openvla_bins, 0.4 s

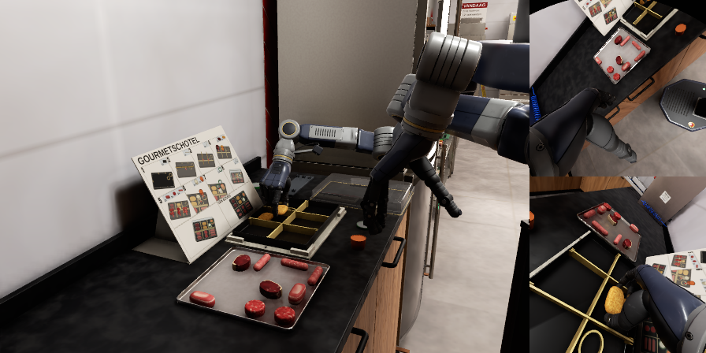R 44 97 1290, 2 96 30, -43 28 -86, 35, tips 15 11 125, 15 78 126, 6 44 64, -10 41 57, -22 41 52. L 232 63 676, 34 94 10, 78 -23 -58, 96, tips 15 12 123, 21 -106 124, 4 -106 125, -13 -107 122, -28 -104 102. Base. Camera 549, -3 -95 -31

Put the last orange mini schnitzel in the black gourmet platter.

128 130 128 128 131 130 54 128 128 128 128 128 128 128 129 128 127 129 127 128 129 127 128 128 128 128 128 128 255 128 128 128 128 128 128 128 128 128 128 128 128 128 128 128 128 128 128
